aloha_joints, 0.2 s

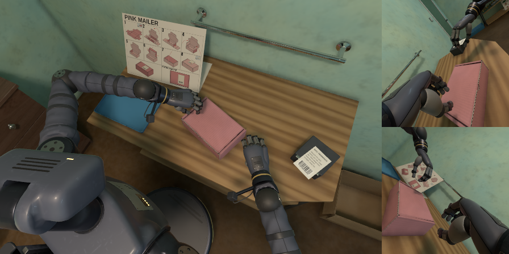R joints 25 70 -44 127 43 -13 16, 489 -161 145, 49 38 -79, 50 62 61, 25, tips 15 27 124, 21 67 125, 4 67 125, -13 67 122, -28 69 109. L joints 75 57 -82 124 62 -42 18, 489 95 154, 21 -15 -97, -55 80 -24, 24, tips 15 -27 125, 21 -66 125, 4 -66 125, -12 -67 122, -28 -69 109. Torso joints 627. Base. Camera 202 -248 945, 26 35 -90, 62 -78 -12
[1.301, 1.000, -1.424, 2.166, 1.080, -0.735, 0.314, 0.25, 0.015, -0.027, 0.125, 0.021, -0.066, 0.125, 0.004, -0.066, 0.125, -0.012, -0.067, 0.122, -0.028, -0.069, 0.109, 0.431, 1.225, -0.767, 2.220, 0.746, -0.234, 0.283, 0.26, 0.015, 0.027, 0.124, 0.021, 0.067, 0.125, 0.004, 0.067, 0.125, -0.013, 0.067, 0.122, -0.028, 0.069, 0.109, 0.627, 0.000, 0.000, 0.000]

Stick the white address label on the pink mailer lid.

[1.362, 0.962, -1.466, 2.029, 1.391, -0.728, -0.047, 0.25, 0.015, -0.028, 0.125, 0.021, -0.066, 0.125, 0.004, -0.066, 0.125, -0.012, -0.067, 0.122, -0.028, -0.069, 0.109, 0.114, 1.184, -0.438, 2.293, 0.427, -0.326, 0.554, 0.11, 0.016, 0.035, 0.122, 0.021, 0.063, 0.124, 0.004, 0.066, 0.125, -0.013, 0.067, 0.122, -0.028, 0.069, 0.109, 0.626, 0.000, 0.000, 0.000]
